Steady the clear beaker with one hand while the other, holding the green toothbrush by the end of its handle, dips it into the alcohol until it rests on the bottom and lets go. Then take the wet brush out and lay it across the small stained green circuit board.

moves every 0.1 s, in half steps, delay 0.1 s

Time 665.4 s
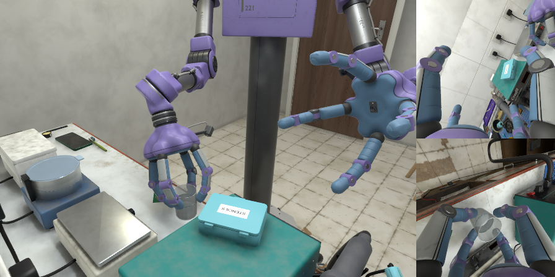C525 R484603385524587457468465412056t500462678i538499679m500537679r462500679 L550544356412508453457531585195t500610679i610500679m500390679r390500679

R500502500t500502499i497500499m500498499r503500499
Rt500499500i499500500m500499500r500499500
Rt500498500i502500500m500502500r498500500
Rt500496500i504500500m500504500r496500500
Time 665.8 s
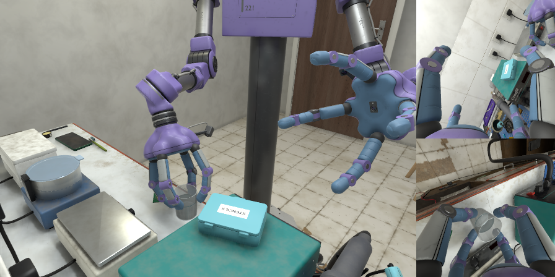C525 R484603385524587456468465412057t500461678i539499679m500537679r461500679 L550544356412508453457532585195t500610679i610500679m500390679r390500679

Rt500489500i512500500m500512500r489500500
Rt500487500i515500500m500515500r486500500
Ri511500500
hold
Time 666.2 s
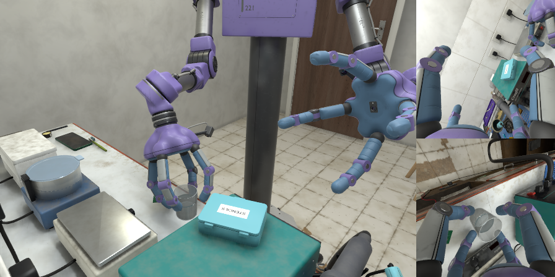C525 R484604385524587457468465412082t500449679i551499679m500550679r450500679 L550544356412508453457531585195t500610679i610500679m500390679r390500679

hold
hold
hold
hold
R500492500
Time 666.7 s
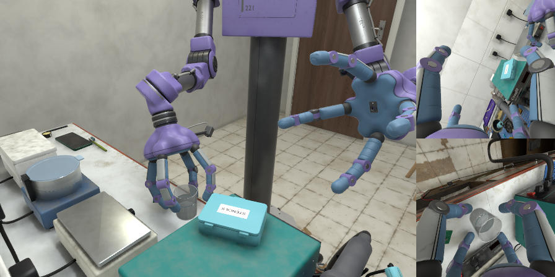C525 R484604385524587456468465412088t500446678i554499679m500554679r446500679 L550544356412508453457531585195t500610679i610500679m500390679r390500679

R499480503
R497456504
R497436506
R495412507
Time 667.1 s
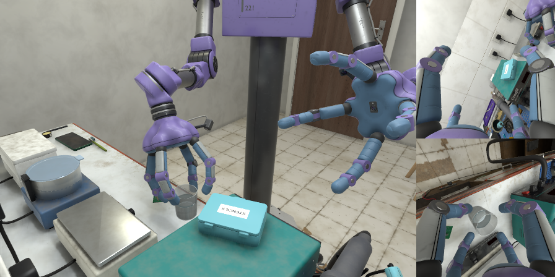C525 R484597386524587456468465412088t500446678i554499679m500554679r446500679 L550544356412508453457531585195t500610679i610500679m500390679r390500679

R496402509
R496420505
R498450501
R500478500
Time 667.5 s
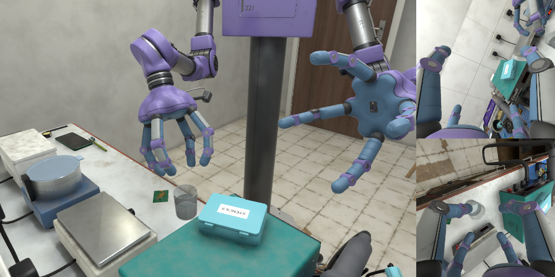C525 R483580387524587456468464412088t500446678i554499679m500554679r446500679 L550544356412508453457532585195t500610679i610500679m500390679r390500679

R500492500
hold
hold
Rt500497502i505501501m500503501r495500501
Rt500484504i520501503m500516503r479500503
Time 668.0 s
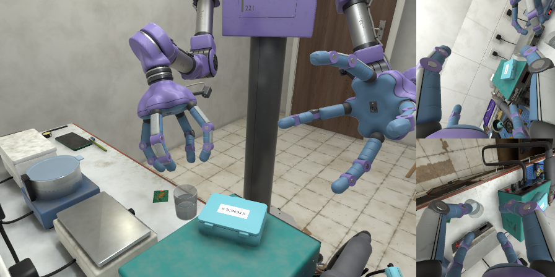C525 R483578387524587456468465412088t500446679i554499679m500554679r446500679 L550544356412508453457531585195t500610679i610500679m500390679r390500679

Rt500469504i552500500m500536503r448500501
Rt500458500i579500481m500547499r421500482
Rt500463496i566500477m500539496r434500477
Rt500477496i538500480
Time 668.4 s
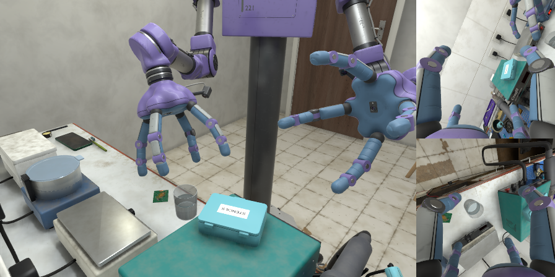C525 R483578387524587456468465412169t500407682i620500674m500595682r379500675 L550544356412508453457531585195t500610679i610500679m500390679r390500679

Ri515500489r485500489
Rt500495499i506500495
hold
Rt500499500r499500499
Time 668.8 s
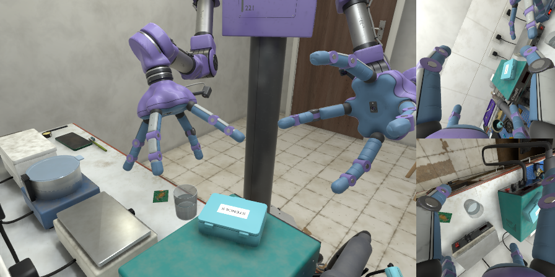C525 R483578387524587456468465412196t500389679i646500658m500609679r355500659 L550544356412508453457531585195t500610679i610500679m500390679r390500679

Rt500501500
R496500505t500514500m500488500 L500502504t500488500i488500500m500512500r512500500
R489502513502502499500t500513500 L502506512499502498500
R470508532505506502500t500510500m500489500 L505514534495506496500t500490500i489500500m500511500r511500500
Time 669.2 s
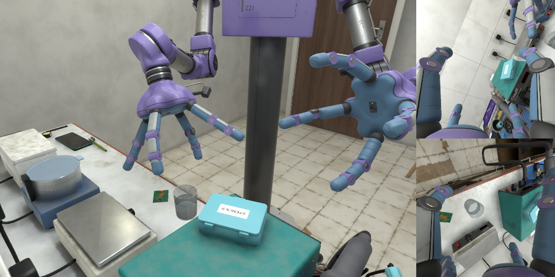C525 R483578388524587457468465412184t500398679i646500657m500602679r356500659 L550545357412508453458532585185t500602679i602500679m500398679r398500679

R447516554511510503500t500506500m500489500 L507528564492510493500t500494500i489500500m500511500r511500500
R432520571514512504500t500505500m500488500 L508540587491514491500t500495500i489500500m500511500r511500500
R425522579515514503500t500505500m500489500 L506544595490516490500t500495500i489500500m500511500r511500500
R423522580515514503500t500507500m500489500 L499546594488518491500t500493500i489500500m500511500r511500500
